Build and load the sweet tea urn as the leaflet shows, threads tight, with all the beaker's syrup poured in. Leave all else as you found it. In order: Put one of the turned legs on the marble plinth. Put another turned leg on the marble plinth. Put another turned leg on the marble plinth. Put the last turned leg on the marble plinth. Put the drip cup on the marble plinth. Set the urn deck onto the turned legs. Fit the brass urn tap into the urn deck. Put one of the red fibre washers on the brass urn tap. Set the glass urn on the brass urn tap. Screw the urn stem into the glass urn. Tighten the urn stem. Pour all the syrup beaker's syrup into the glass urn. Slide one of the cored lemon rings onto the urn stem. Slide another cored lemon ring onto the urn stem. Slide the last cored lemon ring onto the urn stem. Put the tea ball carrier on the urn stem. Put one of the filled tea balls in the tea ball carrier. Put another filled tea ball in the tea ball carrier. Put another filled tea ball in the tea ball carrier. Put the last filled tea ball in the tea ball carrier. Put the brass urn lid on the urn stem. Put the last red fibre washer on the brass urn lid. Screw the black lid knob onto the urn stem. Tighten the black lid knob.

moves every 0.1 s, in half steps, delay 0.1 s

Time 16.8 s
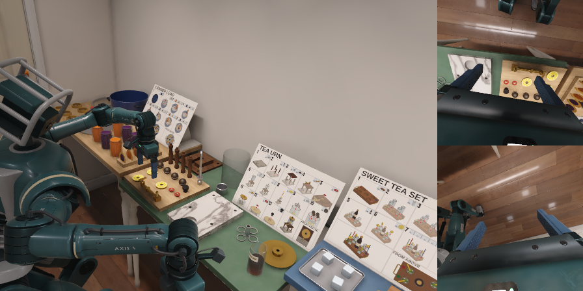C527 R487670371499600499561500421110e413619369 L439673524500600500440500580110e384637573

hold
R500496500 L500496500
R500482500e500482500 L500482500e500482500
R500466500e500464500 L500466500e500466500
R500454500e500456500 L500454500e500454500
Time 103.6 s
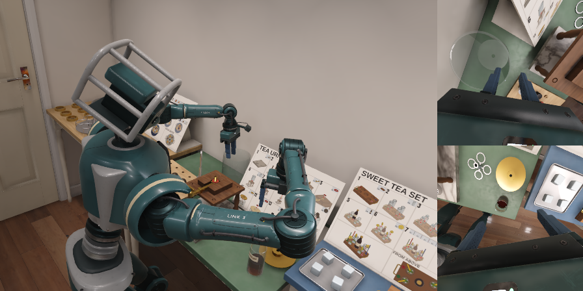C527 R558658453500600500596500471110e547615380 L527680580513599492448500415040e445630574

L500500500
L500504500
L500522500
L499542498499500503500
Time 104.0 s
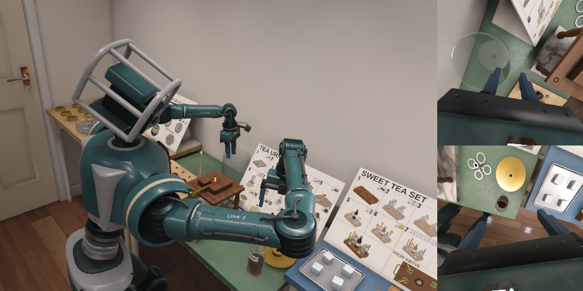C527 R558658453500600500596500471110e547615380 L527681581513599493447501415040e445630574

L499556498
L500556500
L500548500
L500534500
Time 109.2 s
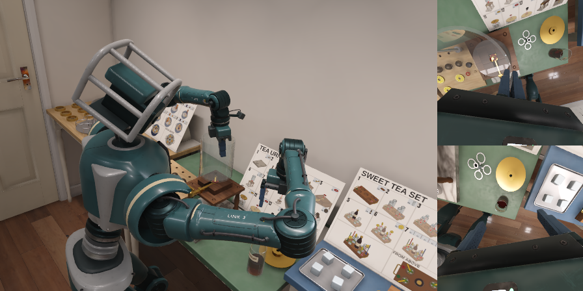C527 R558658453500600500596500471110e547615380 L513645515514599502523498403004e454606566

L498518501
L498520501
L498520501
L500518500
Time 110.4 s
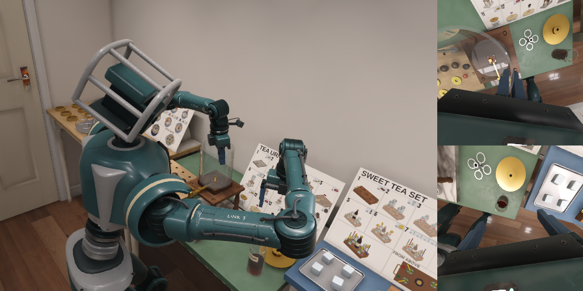C527 R558658453500600500596500471110e547615380 L513653515514599501523498403012e454610568

hold
hold
hold
L500498500
L500480500
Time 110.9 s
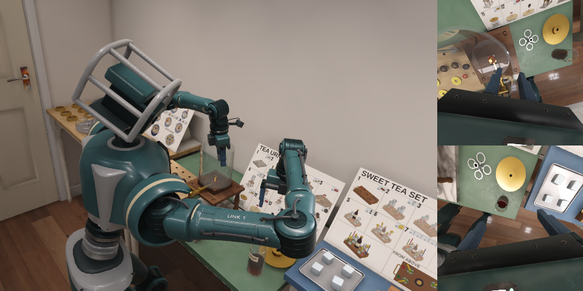C527 R558658453500600500596500471110e547615380 L513653515514599502523498403034e453611568

L500458500
L500446500
L499442503
L496434508
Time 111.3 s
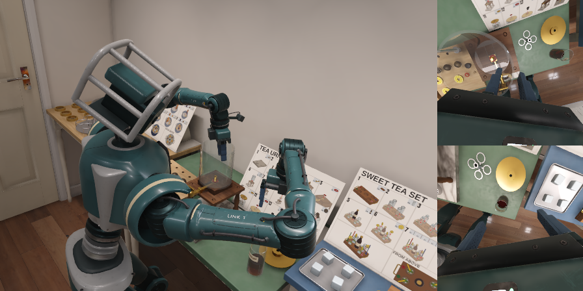C527 R558658453500600500596500471110e547615380 L512646515514599502523498403034e453607567

L495428521501498502500
L484438550501488502500e468468505
L475458577499478504500e440468517
L468486594499472504500e433488526
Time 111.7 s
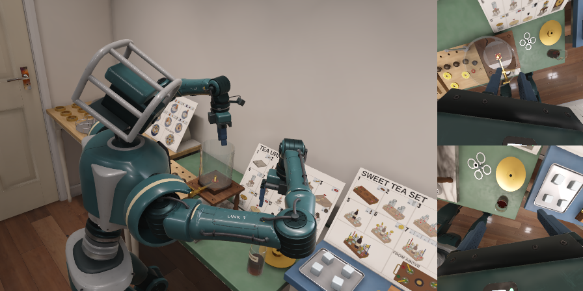C527 R558658453500600500596500471110e547615380 L511631520513599502526499404034e450601566

L466508600499472504500e435512532
L467524601498472505500e439526533
L467528601498472505500e442528527
L468530599499472504500
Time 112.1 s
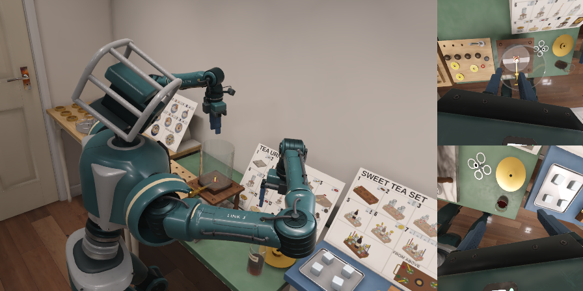C527 R558658453500600500596500471110e547615380 L504631541510599503546498411034e436602573

L469532596499472504500
L468542594498472505500
L470552587498474505500
L476568575498474505500
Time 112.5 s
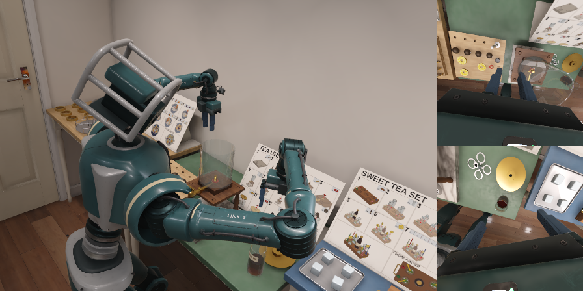C527 R558658453500600500596500471110e547615380 L496640564505600503565499424034e422610578

L481582560497472503500
L485594542497472503500
L489596527499474503500
L494582513499478503500e486520503
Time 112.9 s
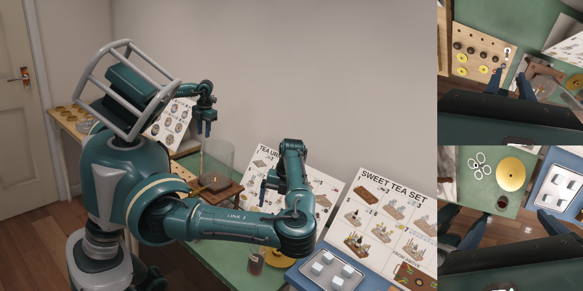C527 R558658453500600500596500471110e547615380 L492659576502600501579499439034e417618580

L498562505499484503500
L500532500498492501500
L500512500
hold
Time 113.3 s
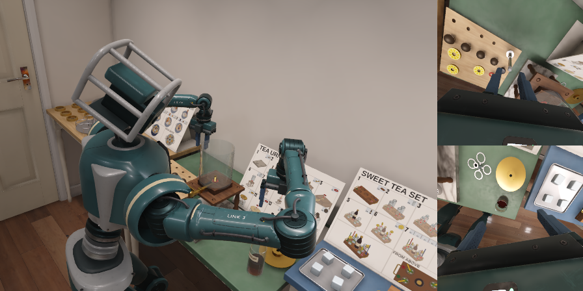C527 R558658453500600500596500471110e547615380 L492670577500600500585500447034e416620580

L500498500502500499500
hold
hold
L500522500
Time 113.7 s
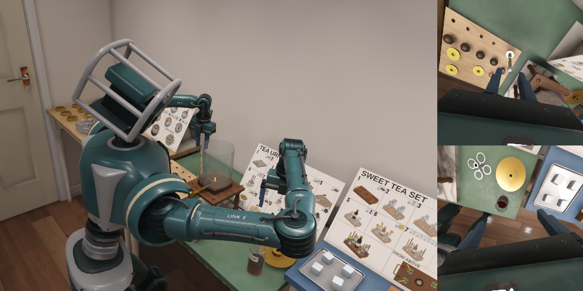C527 R558658453500600500596500471110e547615380 L492670577501600500585499447034e416620580

L500546500
L499560498
L500558500
L500548500
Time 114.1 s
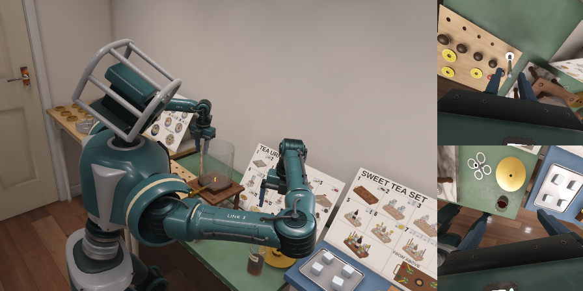C527 R558658453500600500596500471110e547615380 L492679577501600500585500447034e416624580

L498536501
L500518500
L499506498
hold
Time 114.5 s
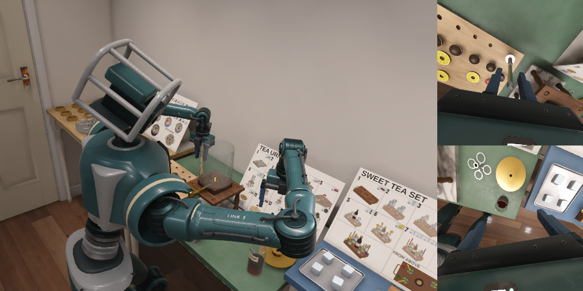C527 R558658453500600500596500471110e547615380 L492686577501600500585500447034e416625580

L500500500
L501500502500500500465
hold
hold
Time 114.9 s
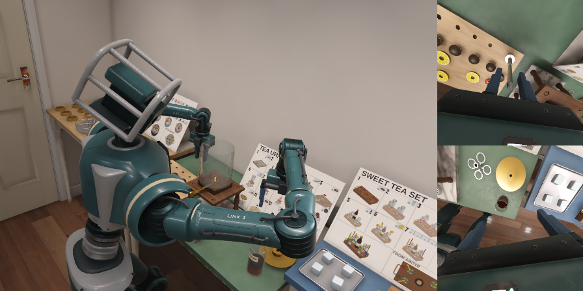C527 R558658453500600500596500471110e547615380 L492686577501600500585499447034e416625580

hold
hold
hold
L500496500
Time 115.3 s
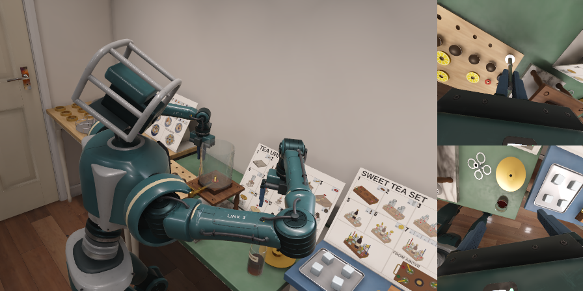C527 R558658453500600500596500471110e547615380 L492686577501600500585500447009e416625580

L500484500
L500468500
L499448498
L499430498
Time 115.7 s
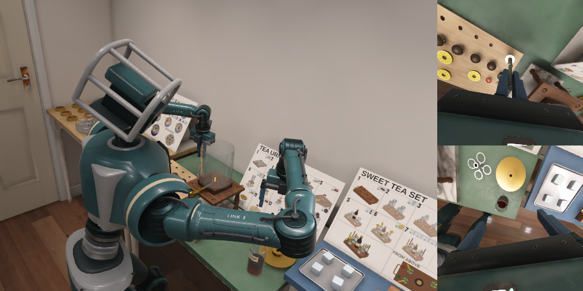C527 R558658453500600500596500471110e547615380 L492681577501600500585499447009e416624580

L501410497
L503396497e511462496
L502388495e511454494
L502388493
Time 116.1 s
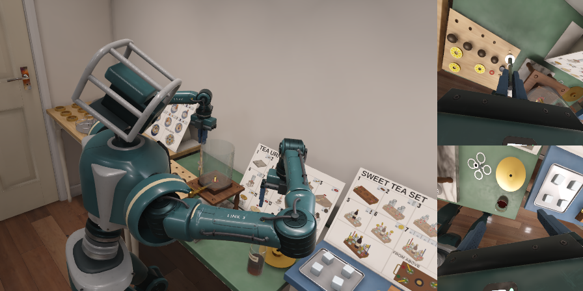C527 R558658453500600500596500471110e547615380 L492661577501600500585499447009e417619580

L504390492500494500500
L505390490500488500500
L505390485500482500500e521440482
L506390481500474500500e516420473
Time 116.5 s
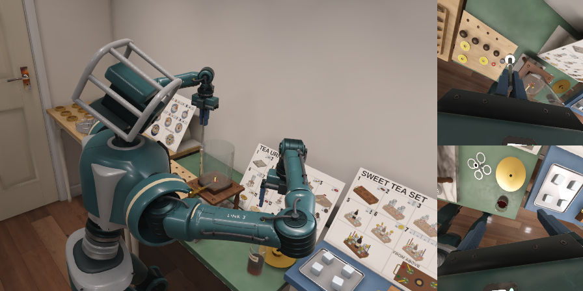C527 R558659453500600500596500471110e547615380 L492634574501600500589499454009e422606577

L508392474500470500500e515410465
L511396466500470500500e516410456
L518402455500470500500e519410446
L521412441502470499500e521416441
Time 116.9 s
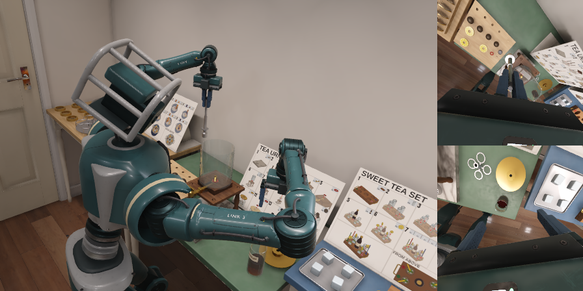C527 R558658453500600500596500471110e547615380 L494614568500600500596499472009e424592570

L527440422502470499500e524436449
L532468407500470500500e529456457
L536490400500472500500e533468462
L537500395500472500500e533472462
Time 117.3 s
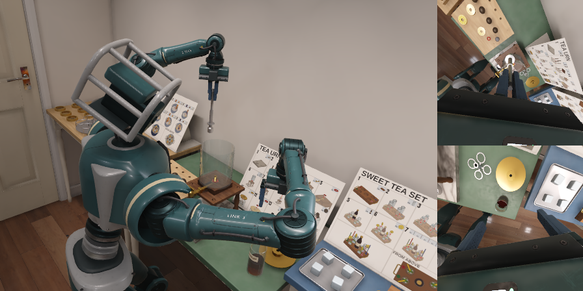C527 R558658453500600500596500471110e547615380 L500603551500600500600500495009e430577559

L537514395500470500500e536476464
L533530403500470500500e533482467
L525558429499474498500e522496484
L516584456499480498500e513508502
